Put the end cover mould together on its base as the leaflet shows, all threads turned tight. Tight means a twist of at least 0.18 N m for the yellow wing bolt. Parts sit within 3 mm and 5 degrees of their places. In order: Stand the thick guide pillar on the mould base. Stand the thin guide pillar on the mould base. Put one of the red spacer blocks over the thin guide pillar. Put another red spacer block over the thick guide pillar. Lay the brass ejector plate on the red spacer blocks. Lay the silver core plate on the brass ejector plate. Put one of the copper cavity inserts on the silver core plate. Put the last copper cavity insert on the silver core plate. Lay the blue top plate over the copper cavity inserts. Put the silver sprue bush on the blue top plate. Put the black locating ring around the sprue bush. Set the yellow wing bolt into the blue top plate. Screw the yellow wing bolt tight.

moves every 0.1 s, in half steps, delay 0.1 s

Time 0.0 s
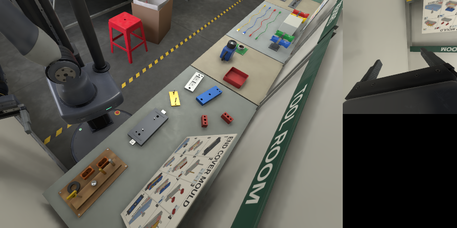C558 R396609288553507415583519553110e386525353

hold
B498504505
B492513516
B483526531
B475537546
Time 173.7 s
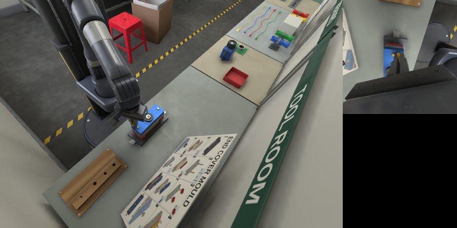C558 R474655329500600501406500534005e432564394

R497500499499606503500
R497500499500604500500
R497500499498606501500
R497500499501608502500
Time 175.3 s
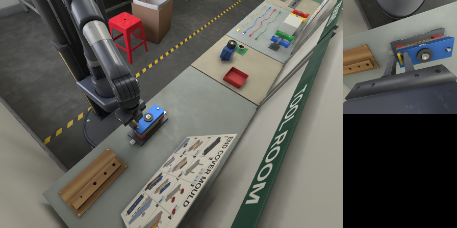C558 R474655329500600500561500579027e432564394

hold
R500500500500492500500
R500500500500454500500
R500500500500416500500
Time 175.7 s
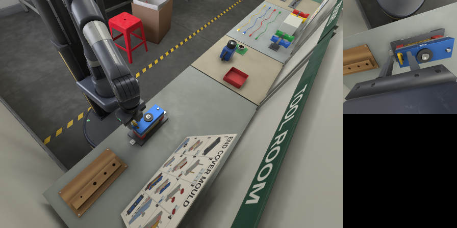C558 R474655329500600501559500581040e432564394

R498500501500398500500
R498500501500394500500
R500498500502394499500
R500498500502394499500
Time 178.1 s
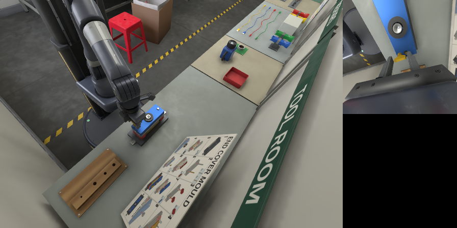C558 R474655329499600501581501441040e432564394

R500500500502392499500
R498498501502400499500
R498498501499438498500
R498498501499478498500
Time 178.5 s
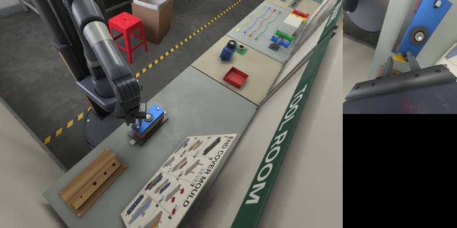C558 R474655329499600501599500514040e432564394

R500500500500496500500
R499500498500500500460
hold
hold
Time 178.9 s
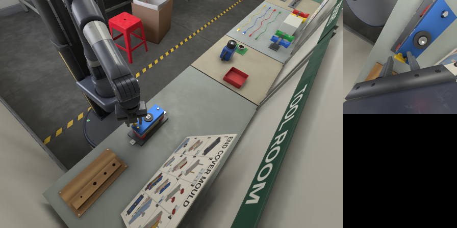C558 R474655329500600500597500524038e432564394

hold
hold
hold
hold
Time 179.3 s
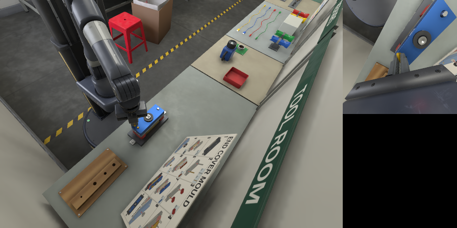C558 R474655329500600500597500524006e432564394

hold
hold
hold
R498500501500544500500
R498500501500588500500
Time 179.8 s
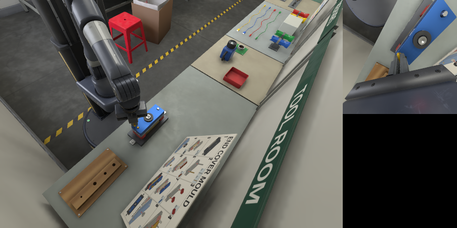C558 R474655329500600500598500520005e432564394

R498500501500604500500
R498500501500606500500
R498500501500606500500
R498500501500608500500
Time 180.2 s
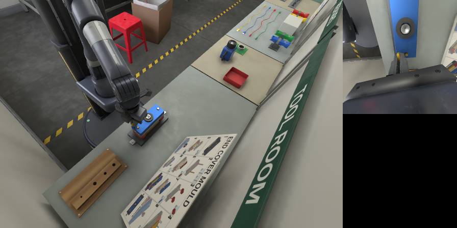C558 R474655329500600500584500445005e432564394

R498500501500608500500
R498500501500608500500
R498500501501608502500
R499500498501608502500
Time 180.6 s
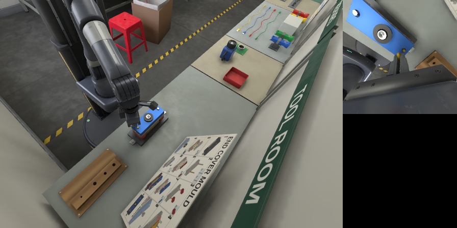C558 R474655329500600501508501400005e432564394

R499500498498606501500
R499500498498606501500
R499500498498608501500
R499500498500606500500
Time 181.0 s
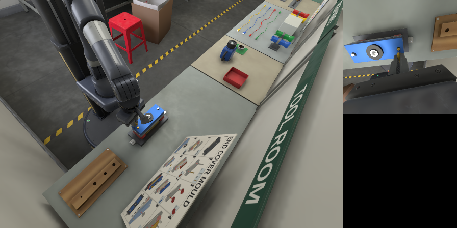C558 R474655329500600500435500424005e432564394

R499500498500608500500
R499500498500608500500
R499500498499606503500
R499500498499608503500
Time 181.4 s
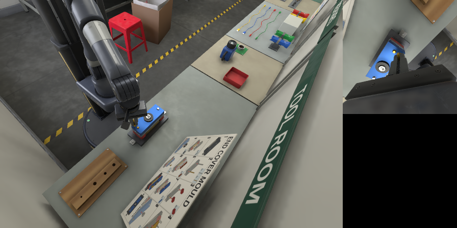C558 R474655329500600500401500485005e432564394

R499500498500606500500
R497500499500608500500
R497500499498608501500
R497500499498608501500
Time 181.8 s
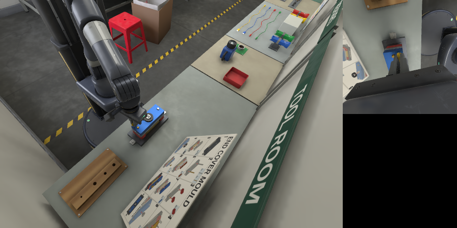C558 R474655329500600501420500560005e432564394

R497500499501606502500
R497500499501606502500
R497500499498606501500
R497500499498606501500
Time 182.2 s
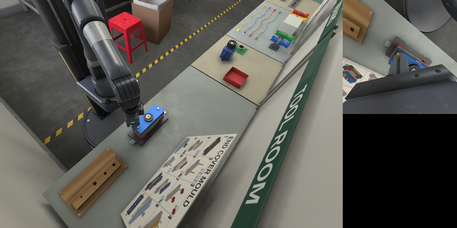C558 R474655329500600501488499599005e432564394

R497500499501608502500
R497500499501598502500
R497500499501560502500
R497500499500522500500
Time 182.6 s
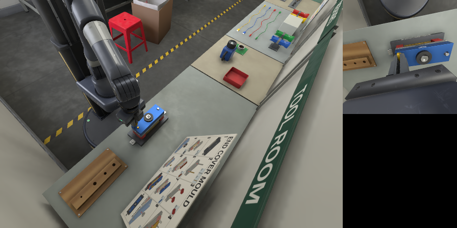C558 R474655329500600500558500582005e432564394

hold
hold
R497500499500500500535
hold
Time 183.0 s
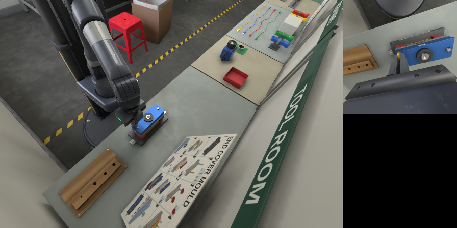C558 R474655329500600500561500579005e432564394

hold
hold
hold
hold
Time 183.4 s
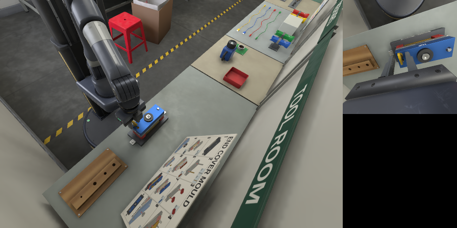C558 R474655329500600500561500579036e432564394

R500498500500492500500
R500498500500460500500
R498500501500424500500
R498500501500408500500
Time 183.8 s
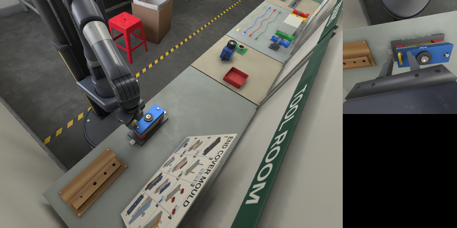C558 R474655329500600500544500590040e432564394

R500500500500404500500
R500500500500402500500
R500500500500402500500
R498498501500406500500
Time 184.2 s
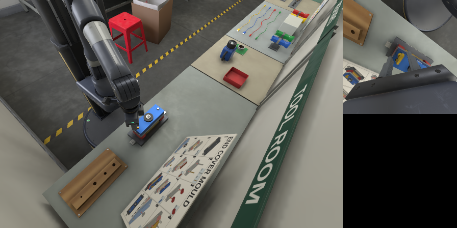C558 R474655329500600500473500596040e432564394

R498498501502404499500
R498500501502406499500
R500500500500404500500
R500500500500404500500
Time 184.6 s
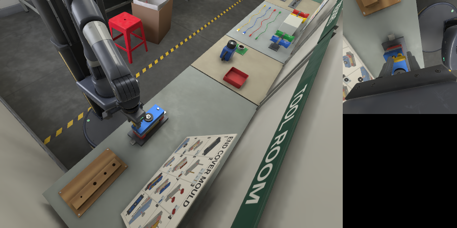C558 R474655329500600501417500555040e432564394

R500500500500406500500
R500500500500406500500
R498498501500410500500
R498498501500444500500
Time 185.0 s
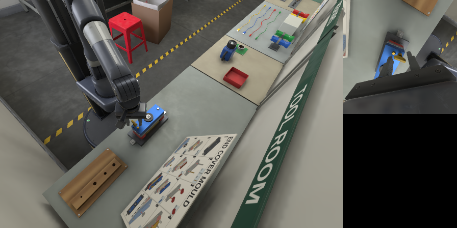C558 R474655329500600500401500487040e432564394

R498500501500480500500
R500500500
R499500498500500500460
hold
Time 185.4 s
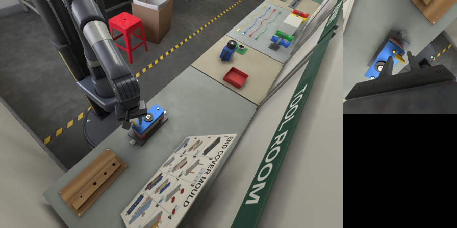C558 R474655329500600500404500471040e432564394

hold
hold
hold
hold
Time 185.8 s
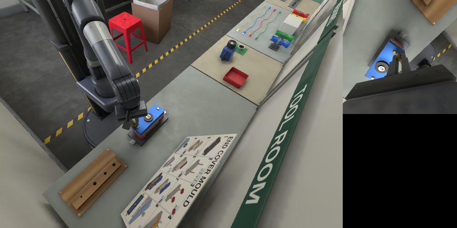C558 R474655329500600500404500471007e432564394

R498498501
hold
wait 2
R498498501500534500500
R498498501500570500500
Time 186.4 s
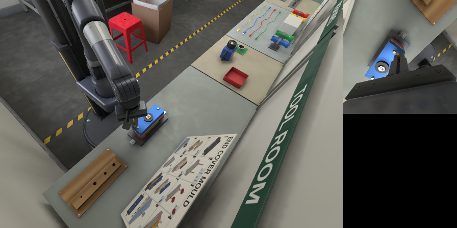C558 R474655329500600500403500474005e432564394

R498498501500580500500
R498498501500580500500
R498498501500568500500
R498498501500558500500
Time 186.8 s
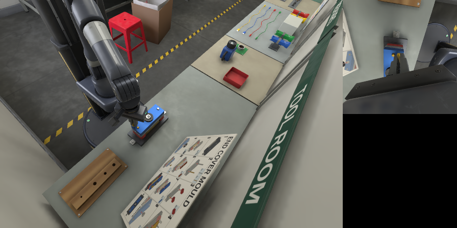C558 R474655329500600500405500532005e432564394

R498498501500552500500
R498498501500550500500
R498498501500550500500
R498498501500548500500
